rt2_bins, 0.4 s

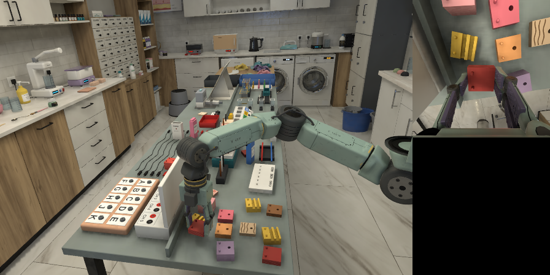R 664 405 59, 0 1 -100, -95 -32 -1, 49. Base. Camera 172 870 631, 63 -67 -39, -75 -66 -6

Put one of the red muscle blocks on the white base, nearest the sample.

0 136 52 139 127 128 133 171 128 128 128
